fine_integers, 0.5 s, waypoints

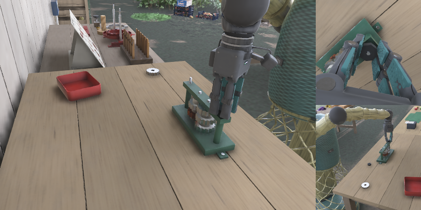R 550 416 130, 0 0 -100, 65 76 0, 27. Base. Camera 742 909 418, -6 -86 -50, -100 4 4
54986,41558,12972,-10962,-29420,63,2662,0,0,0

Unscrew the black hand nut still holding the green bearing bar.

54983,41558,12937,5115,-30929,-33,65,23,-1,-1
